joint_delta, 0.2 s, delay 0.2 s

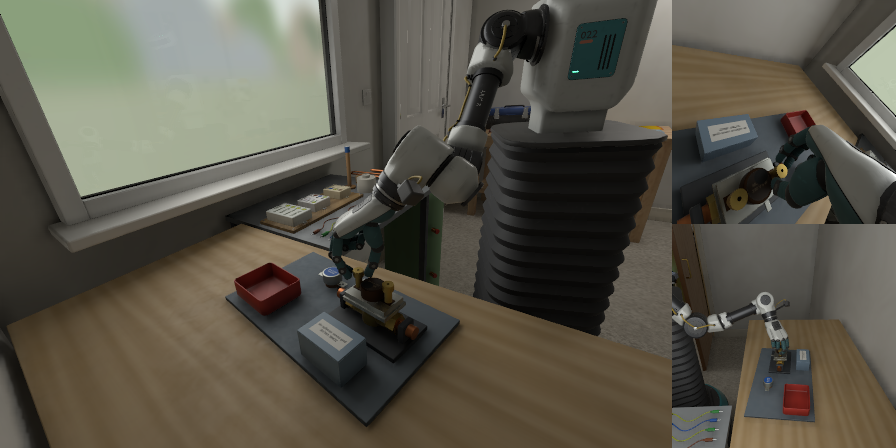R joints 29 16 78 -22 -96 73, 507 -447 114, 2 0 -100, 13 -99 0, 20, tips 15 29 124, 23 65 125, 6 64 125, -10 40 65, -21 39 59. Torso joints 395. Base. Camera 962 -325 412, -87 -30 -40, -29 95 -8

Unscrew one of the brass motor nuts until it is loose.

R673470213463358873491t500505500i500496500m501495500r500500501l500500500 B500500500
